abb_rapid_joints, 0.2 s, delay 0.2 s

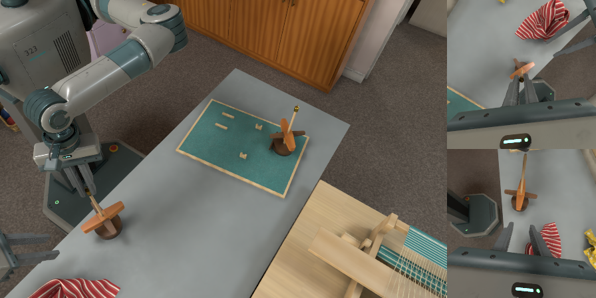R joints 115 90 -118 119 -66 64 -51, 458 -397 141, 15 53 -83, 96 -27 0, 44. L joints 107 -12 -89 86 -81 84 58, 481 -248 242, 11 -9 -99, -65 -76 0, 13. Torso joints 683. Base. Camera 947 -419 998, -27 51 -82, 84 54 6
T_ROB_R: MoveAbsJ [114.6,89.6,-117.9,118.9,-65.9,64.0,-51.5], vmax, fine, tool0;
T_ROB_R: g_MoveTo 43.8;
T_ROB_L: MoveAbsJ [106.7,-12.2,-88.9,85.6,-80.5,84.4,57.9], vmax, fine, tool0;
T_ROB_L: g_MoveTo 13.1;
Set_torso [683.5];
Set_base [0.0,0.0,0.0];

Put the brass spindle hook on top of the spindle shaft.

T_ROB_L: MoveAbsJ [105.8,-12.3,-89.8,85.9,-81.8,83.3,58.1], vmax, fine, tool0;
T_ROB_L: g_MoveTo 0.0;
Set_base [0.0,-0.1,0.0];
